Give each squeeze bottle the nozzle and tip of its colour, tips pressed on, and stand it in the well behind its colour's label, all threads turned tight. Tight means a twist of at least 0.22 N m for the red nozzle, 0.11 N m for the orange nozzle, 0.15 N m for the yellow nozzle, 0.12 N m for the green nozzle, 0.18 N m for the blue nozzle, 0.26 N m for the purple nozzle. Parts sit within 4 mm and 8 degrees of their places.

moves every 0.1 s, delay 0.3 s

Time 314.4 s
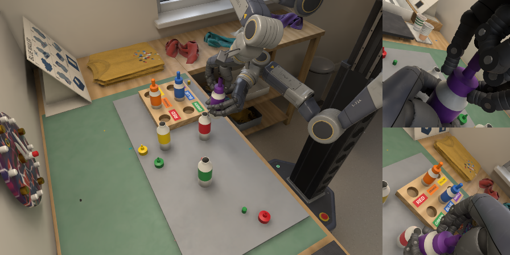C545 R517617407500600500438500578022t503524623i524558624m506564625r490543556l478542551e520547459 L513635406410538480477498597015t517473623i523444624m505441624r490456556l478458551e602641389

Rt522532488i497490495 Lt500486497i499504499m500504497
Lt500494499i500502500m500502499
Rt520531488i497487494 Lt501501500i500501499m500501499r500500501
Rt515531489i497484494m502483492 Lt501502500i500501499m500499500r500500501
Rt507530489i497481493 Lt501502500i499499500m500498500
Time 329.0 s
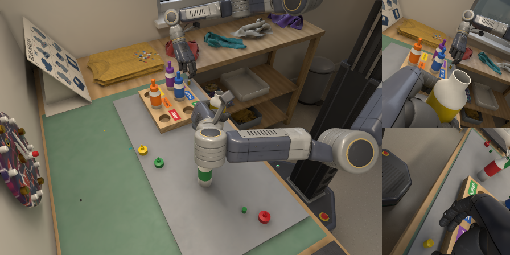C545 R493664498500600500546500411037t516520624i524573625m506573625r490540566l479539560e552603530 L519624387559550563573500432018t515472624i523441625m506437625r490457556l478458551e583609339

R502516500
R502518499i500496500m500495500
R502516499t500504500i500496500m500496500
R502514500t500501500i500499500m500499500
R501510500t501506499i499498500m500497499r500500499l500500499
R501505499t500501500i499500500m500499500r499500500l500500499
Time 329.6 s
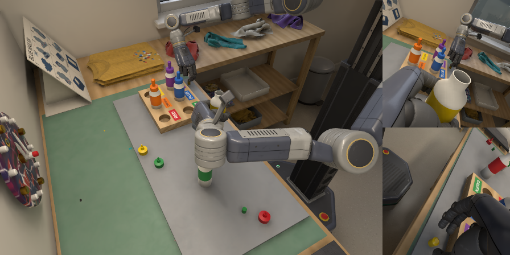C545 R493670498500600500546500411028t515525624i524569625m506568625r490540566l479539560e551605529 L519624387559550563573500432018t515472624i523441625m506437625r490457556l478458551e583609339

Rt500504499i500498499m500497499r500500499
R502499500t500499500i501499500m500501500r500500501l500500501
Rt500502500i500499500m500499500r501500500l501500500
R501499500499500500500t500500501i500499501m500498501r500500501l500500501
Rt500503501i500496501m500496501
